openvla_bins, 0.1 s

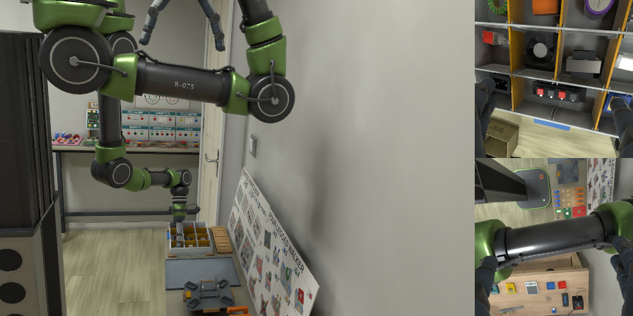R -106 -232 737, -8 95 30, 98 2 20, 126, tips 0 -75 146, 12 74 147, -12 74 147. L -247 311 1562, -12 86 50, 16 51 -84, 126, tips 0 75 145, 12 -74 146, -12 -74 147. Base. Camera 1625, 8 -95 -30

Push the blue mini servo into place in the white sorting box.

128 128 128 128 128 128 255 128 128 128 128 128 128 128 128 128 128 128 128 128 128 128 255 128 128 128 128 128 128 128 128 128 128 128 128
